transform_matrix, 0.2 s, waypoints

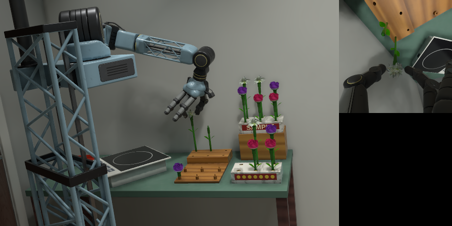R 628 125 227, -1 42 -91, -100 6 3, 49, tips 0 -38 176, 30 124 157, 0 34 178, -30 125 157. Camera -715 -1321 666, 63 75 -21, 74 -66 -13
matrix: -0.065 -0.998 -0.008 0.628 -0.904 0.056 0.424 0.125 -0.422 0.035 -0.906 0.227; gripper: 0.049; thumb: 0.000 -0.038 0.176; index: 0.030 0.124 0.157; middle: 0.000 0.034 0.178; ring: -0.030 0.125 0.157

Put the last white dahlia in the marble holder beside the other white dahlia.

matrix: -0.077 -0.997 -0.003 0.628 -0.903 0.069 0.423 0.125 -0.422 0.036 -0.906 0.227; gripper: 0.039; thumb: 0.000 -0.032 0.176; index: 0.030 0.125 0.157; middle: 0.000 0.029 0.178
